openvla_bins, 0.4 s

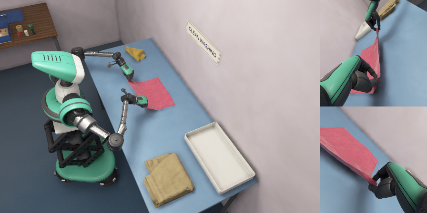R -127 -2 1838, 10 60 80, 84 -48 25, 0, tips 16 41 123, 17 54 124, 7 45 62, -10 43 56, -22 41 51. L -255 -217 2011, 12 67 73, -72 -45 53, 0, tips 14 -40 123, 17 -54 124, 7 -45 63, -10 -43 56, -22 -41 51. Base. Camera 2320, 2 -63 -77

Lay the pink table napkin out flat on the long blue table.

104 150 137 126 121 130 0 128 128 128 128 128 128 128 128 128 128 128 128 128 128 128 103 150 137 131 129 142 0 128 128 128 128 128 128 128 128 128 128 128 128 128 128 128 128 128 128
